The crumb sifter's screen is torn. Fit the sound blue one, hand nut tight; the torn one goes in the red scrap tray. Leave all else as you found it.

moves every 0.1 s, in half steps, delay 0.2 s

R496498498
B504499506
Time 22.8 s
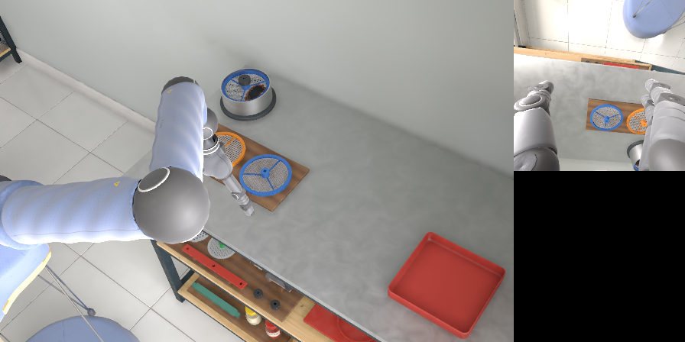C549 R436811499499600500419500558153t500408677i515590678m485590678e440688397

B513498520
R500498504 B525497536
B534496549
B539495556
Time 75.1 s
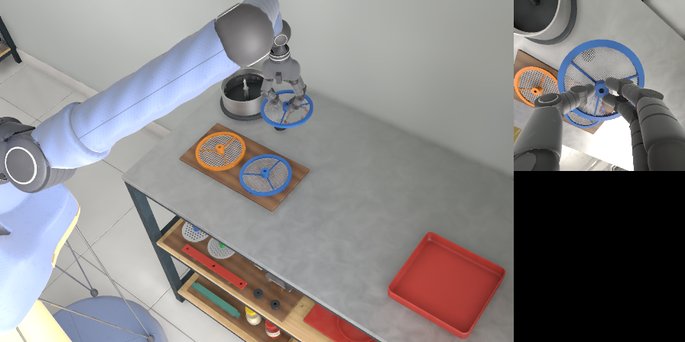C549 R486825585499600501597501474014t500482676i515518678m485516677e468687490

R565496399497528498500e513536412
R566496402497528498500e509536417
R565498404497528498500e499516432
R566496402497528498500e490494447
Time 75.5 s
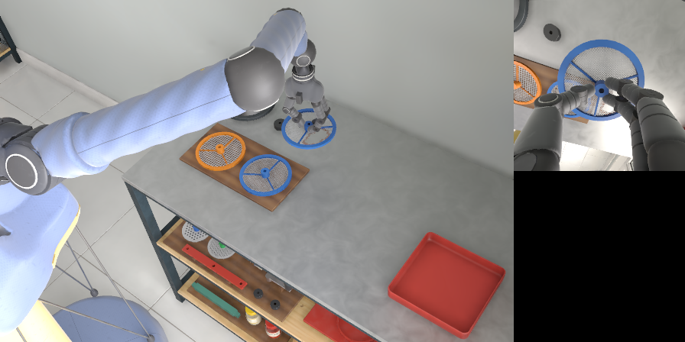C549 R499825565499600501590501457014t500482676i515518678m485516677e471695468

R566494402497526498500e490496447
R566494402498526499500e492508444
R568496399498528499500e491510448
R569496397498528499500
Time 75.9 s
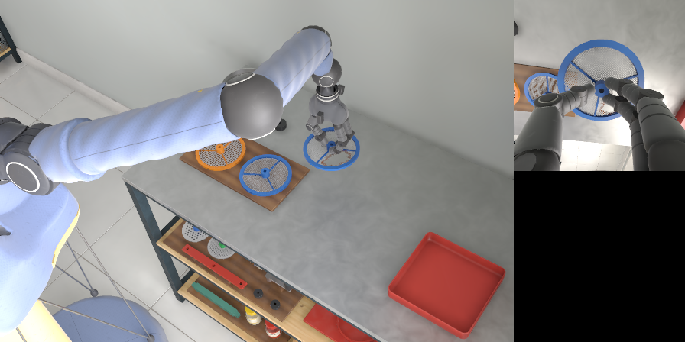C549 R515826541499600501578501437014t500482676i515518678m485516677e468695453

R567496398497528498500
R567494398498528496500
R565494399500528497500
R567496397498528499500
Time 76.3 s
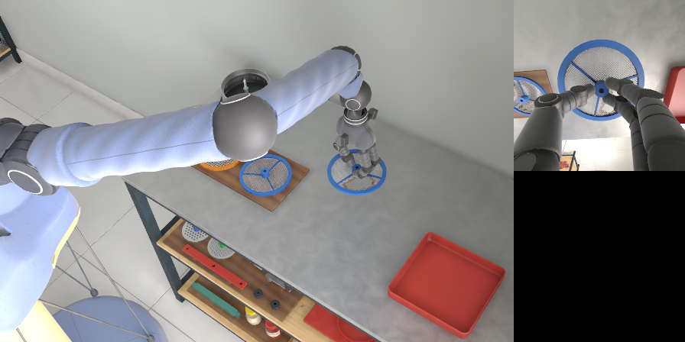C549 R529826522499600501564501423014t500482676i515518678m485516677e465695442

R567498398498528499500
R565498399498528499500
R565496399498528499500
R565496399500528497500
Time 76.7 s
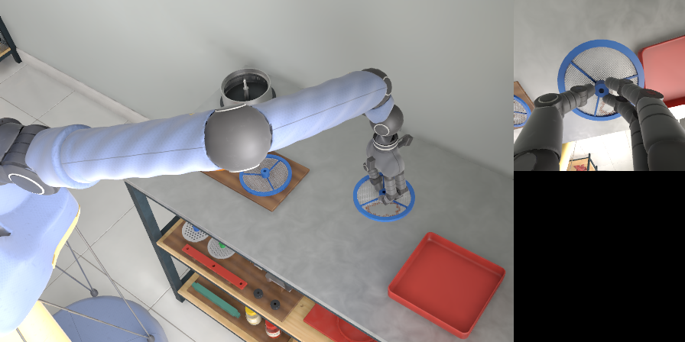C549 R546827497499600501543501410014t500482676i515518678m485516677e463695437

R564496401500528497500
R564502401497526498500e518540503
R564510401497526498500m500494498
R563524405498518499500
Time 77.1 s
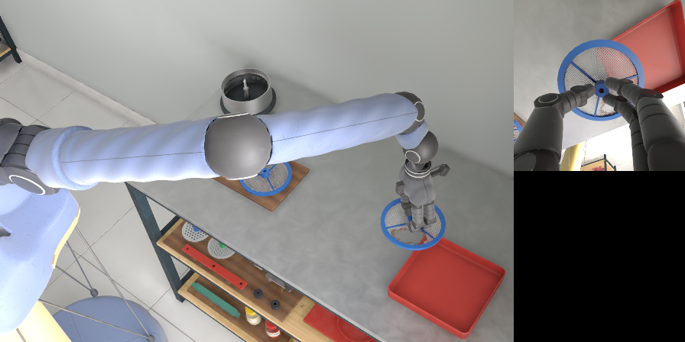C549 R560828477499600500526501403014t500482676i515518678m485516677e464698435

R558538409498508499500
R549544424
R536540442
R522528461
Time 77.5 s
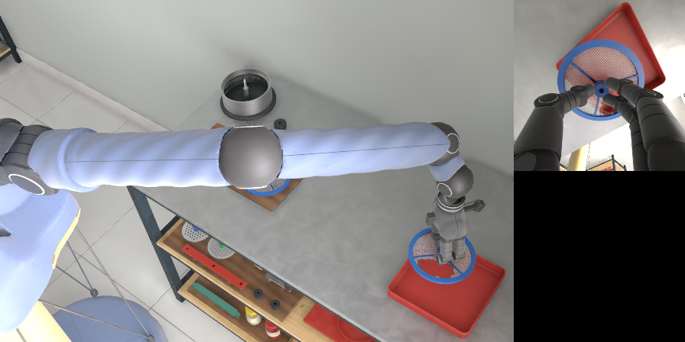C549 R573836458499600501517501401014t500482676i515518678m485517677e468709437

R511516476
R503506490
hold
hold
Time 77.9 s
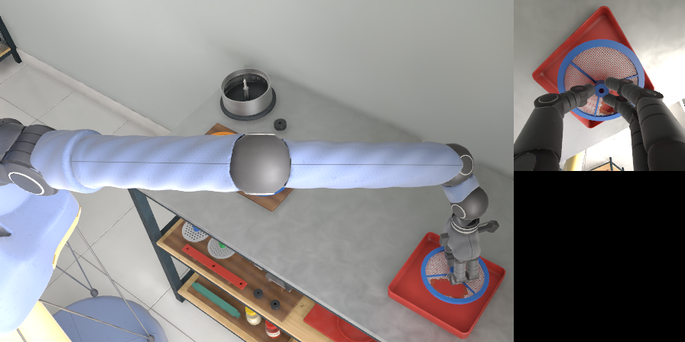C549 R578841451499600500517500401014t500482676i515518678m485517677e471714439

R492510501
R489524502
R488540503
R485550506
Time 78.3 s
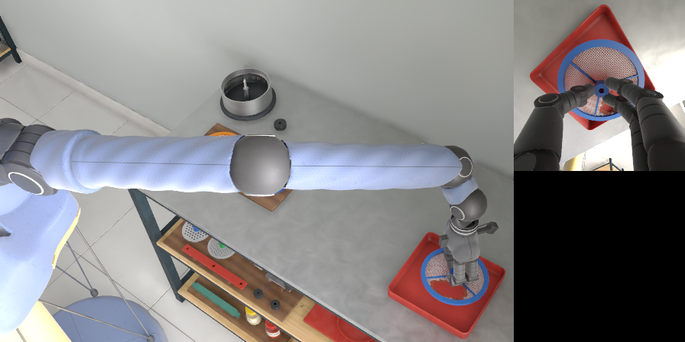C549 R577844452499600500517500401014t500482676i515518678m485517677e471715438

R484550505e510550497
R488536503
R489520502
R492508501
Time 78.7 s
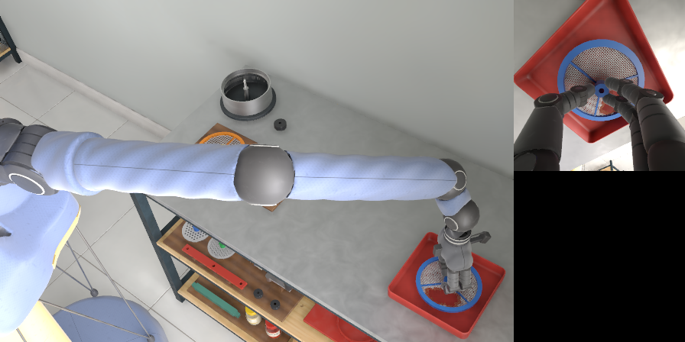C549 R575855453499600500517500401014t500482676i515518678m485517677e472721437

hold
hold
hold
R496498499
R496502499
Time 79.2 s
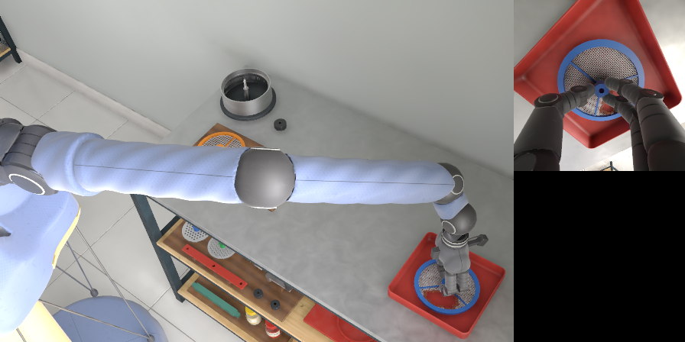C549 R574857453499600500517500401014t500482676i515518678m485517677e472722437

R496504499
R496504499
R496504499
R496496499
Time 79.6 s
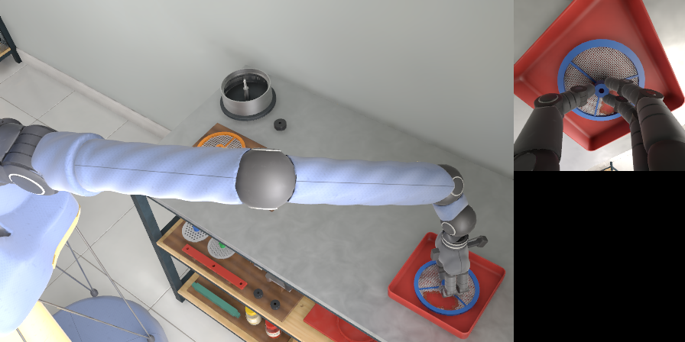C549 R574858453500600500517500401014t500482676i515518678m485516677e472723437

hold
hold
hold
hold
hold
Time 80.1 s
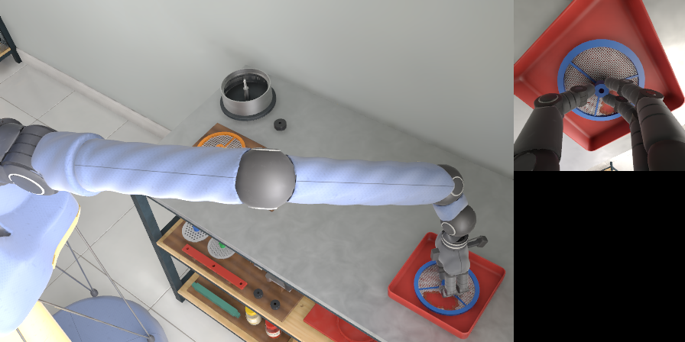C549 R574858453499600500517500401014t500482676i515518678m485516677e472723437

Rt500506498i500494498m500497499
R496496499501502498500t500499500i500499500m500499500
Rt500498500i500501500m500501500
R496494499500498500500t500498500i500503500m500503500
R496478499t500497500i500504500m500504500
R496458499t500492500i500508500m500509500
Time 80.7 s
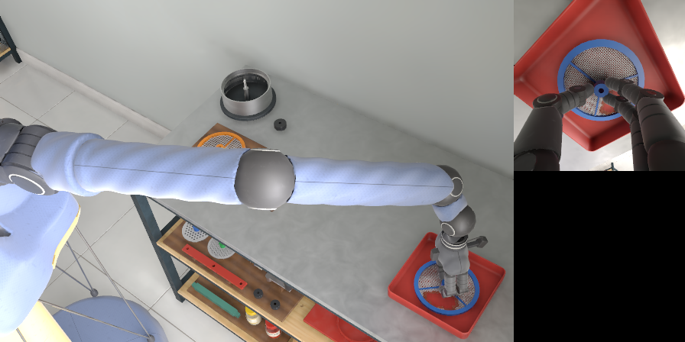C549 R574858453500600500517500401019t500479676i515521678m485519678e472722437

R490434503t500490500i500509500m500511500
R482420511
R460424533500492500500
R439440554500482500500e482450491
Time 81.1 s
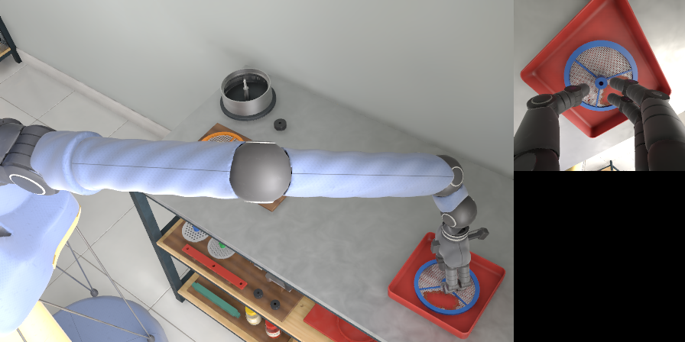C549 R573846454500600500517500402037t500469676i515529678m485529678e469712435

R428458563500476500500e480456487
R421472569502474501500e483466490
R417484571500474503500e486474495
R417492570500474503500
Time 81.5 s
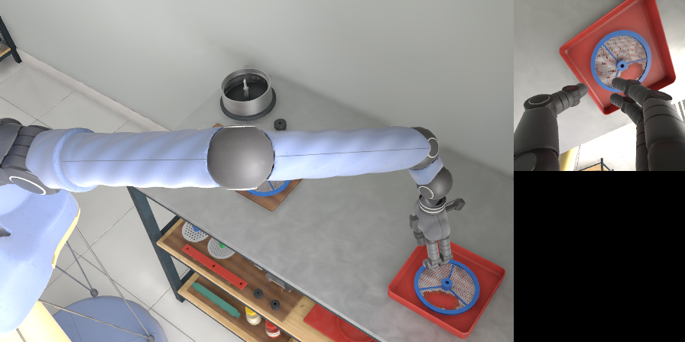C549 R558836468501600500534499406040t500468676i515530678m485530678e462698431

R420496570500472503500
R419498572502472501500
R418498573502474501500
R417498571500474503500e502500501
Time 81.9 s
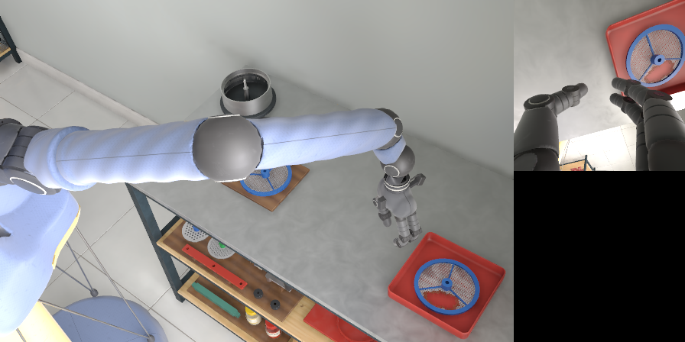C549 R538835486501600499555499416040t500468676i515530678m485530678e458691430

R417498571500474503500
R419498572503474502500
R420498570502474501500
R417498571502474501500
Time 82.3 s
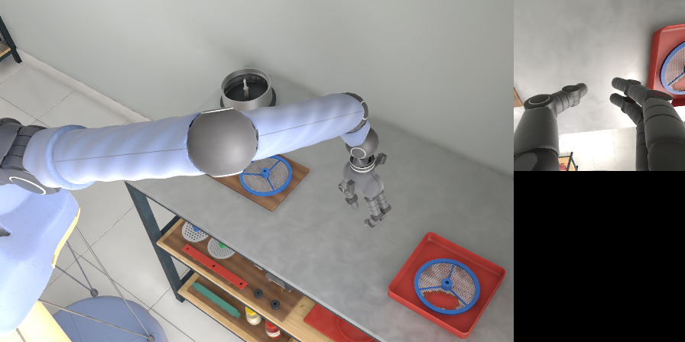C549 R520835502501600500571499429040t500468676i515530678m485530678e457688431

R417498571500474503500
R419496572500472503500e517518518
R419498572502472501500e518524516
R419498569502474501500
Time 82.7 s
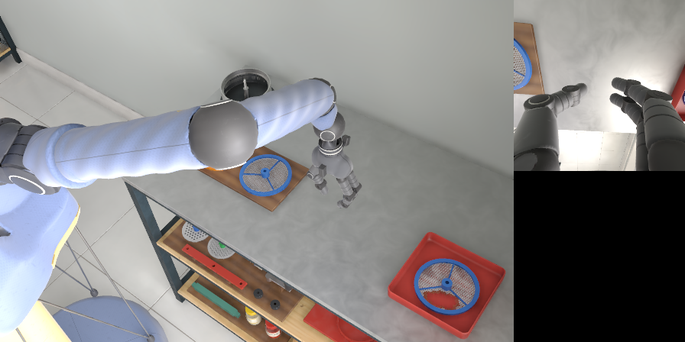C549 R503835518500600500584499446040t500468676i515530678m485530678e459689434

R417498571500474503500
R419498572500474503500
R419502572500474500500
R419506569500474500500
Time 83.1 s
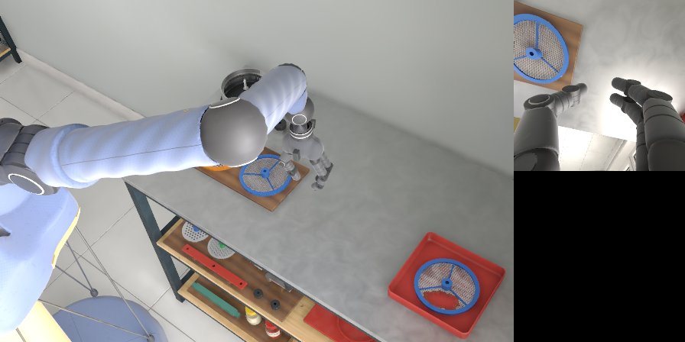C549 R487835532500600500592500462040t500468676i515530678m485530678e463693440

R425510564502480501500
R431516559500486503500e535564534
R441518548500490503500e533572530
R454518538502496501500e524554525
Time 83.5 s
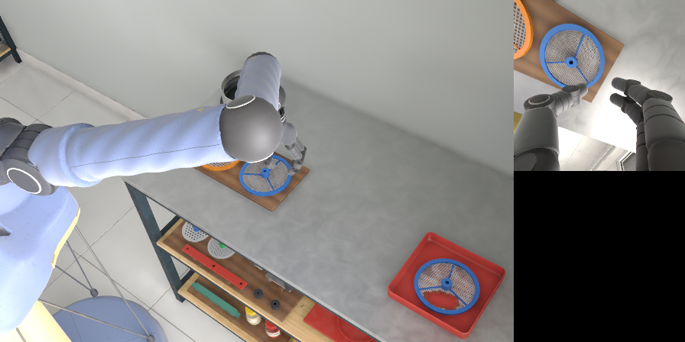C549 R471838546500600500597500477040t500468676i515530678m485530678e470703449

R460516533
R467514528
R474510521
R483504512
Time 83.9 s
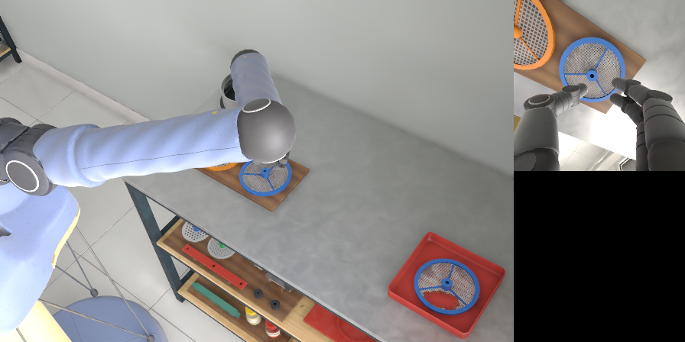C549 R462842554500600500598500478040t500468676i515530678m485530678e474709457

R491500506
hold
hold
hold
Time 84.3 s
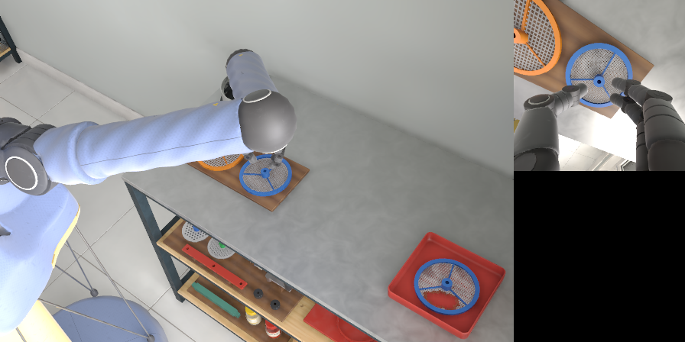C549 R460843556500600500598500478040t500468676i515530678m485530678e475709460

hold
R496500499i500499500
R496512499t500502500i500498500m500499500
R497526498t500510498i500492498m500493499
R495538496t500502500i500498500m500499500
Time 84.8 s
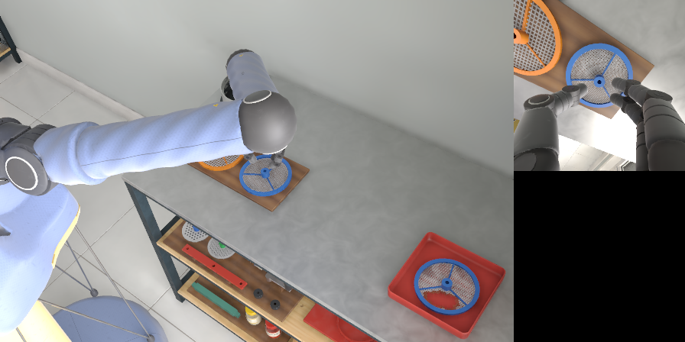C549 R460845556500600500598500478039t500469676i515529678m485530678e475709460

R494544498t500510497i500492498m500492498
R494536501t500498501i500502501m500500501
R496520499i500502501m500501501
R497506500t500495502
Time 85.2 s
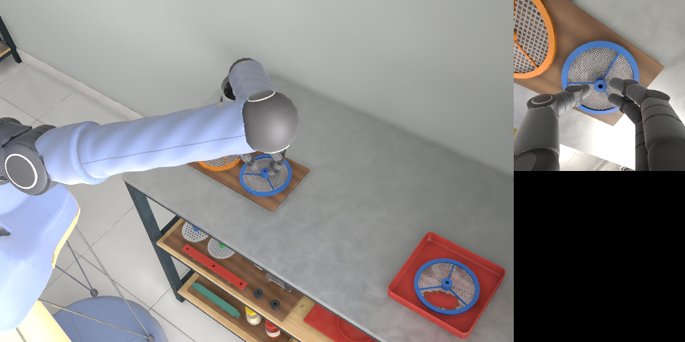C549 R460853555500600500598500478025t500477675i515523677m485525677e476712464

hold
hold
hold
hold
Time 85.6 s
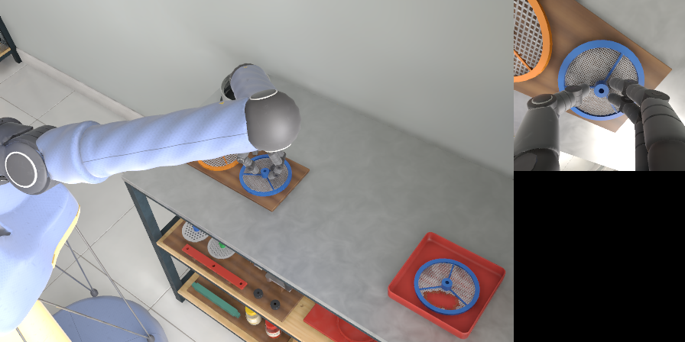C549 R460855556500600500598500478032t500472677i515526678m485527678e476713464

Rt500505500i500495500m500492500
R500496497m500490500
Rt500505500i500495500m500495500
Rt500505500i500495500m500496500
Rt500505500i500495500
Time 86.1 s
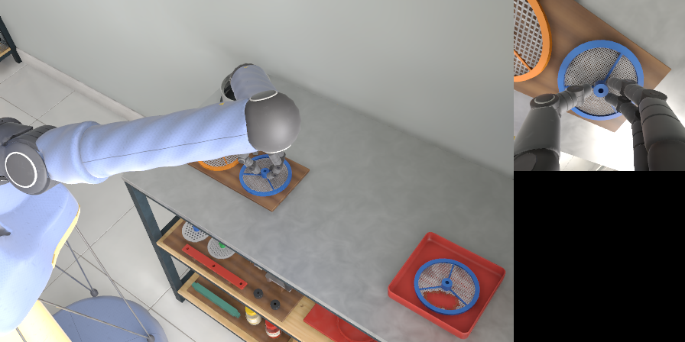C549 R460855555500600500598500478022t500477677i515522678m485519678e476713464

Rt500503499i500497499m500497499
Rt500510496i500493497m500491497
Rt500515493i500489495m500487495
R497490500t500513494i500491496m500489496
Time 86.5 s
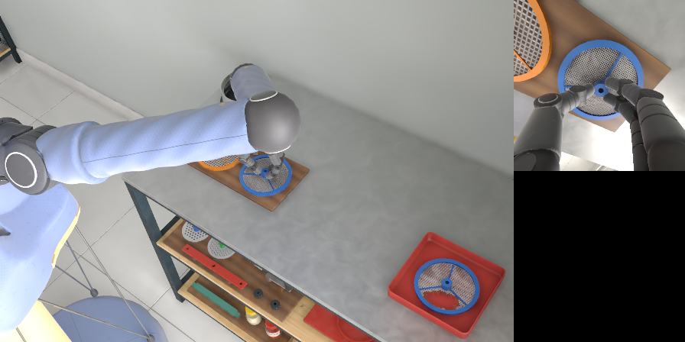C549 R460855555500600500598500478013t500481676i515518677m485516678e476713464

R497476500t500512495i500491497
R497458498t500512495i500490497m500489496e496500482
R498440499t500513495i500489497m500488496
R497422500t500514494i500488496
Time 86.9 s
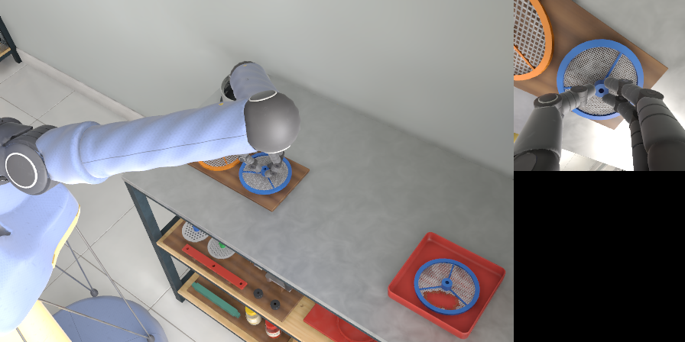C549 R460849555500600500598500478012t500482675i515517677m485516677e476712462

R497404500i500489496
R495406514t500513495
R490416540497498500500i500490496m500489496
R487440560497494500500t500512495
